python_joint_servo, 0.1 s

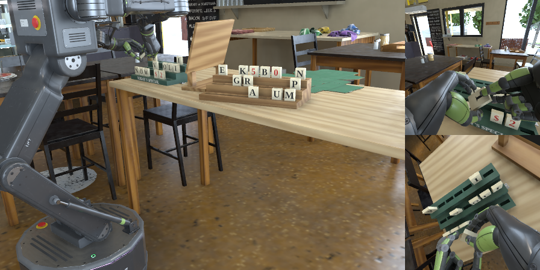R joints 89 17 -99 92 -114 53 -21, 540 97 930, 14 85 -50, 51 -50 -70, 7, tips 15 37 124, 23 59 125, 6 58 125, -10 41 57, -21 40 51. L joints 42 48 -63 122 -4 -62 114, 532 130 915, 53 -48 -70, -83 -45 -32, 46, tips 15 -16 124, 24 -77 125, 7 -76 125, -10 -41 59, -22 -41 53. Torso joints 392. Base. Camera -754 -1311 1127, 73 61 -32, 63 -78 -4
right.servo_j([1.548, 0.302, -1.720, 1.604, -1.991, 0.925, -0.369])
right.gripper.move(0.007)
right.move_thumb(0.015, 0.037, 0.124)
right.move_index(0.023, 0.059, 0.125)
right.move_middle(0.006, 0.058, 0.125)
right.move_ring(-0.010, 0.041, 0.057)
right.move_little(-0.021, 0.040, 0.051)
left.servo_j([0.725, 0.843, -1.091, 2.132, -0.071, -1.088, 1.992])
left.gripper.move(0.046)
left.move_thumb(0.015, -0.016, 0.124)
left.move_index(0.024, -0.077, 0.125)
left.move_middle(0.007, -0.076, 0.125)
left.move_ring(-0.010, -0.041, 0.059)
left.move_little(-0.022, -0.041, 0.053)
torso.move(0.392)
base.move(0.000, 0.000, 0.000)

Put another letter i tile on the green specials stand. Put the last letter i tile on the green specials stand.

right.gripper.move(0.000)
right.move_thumb(0.017, 0.054, 0.118)
right.move_index(0.022, 0.051, 0.123)
right.move_middle(0.006, 0.050, 0.121)
right.move_ring(-0.011, 0.041, 0.056)
left.servo_j([0.723, 0.847, -1.091, 2.136, -0.071, -1.087, 1.993])
left.move_middle(0.007, -0.077, 0.125)
left.move_ring(-0.010, -0.041, 0.065)
left.move_little(-0.021, -0.039, 0.058)
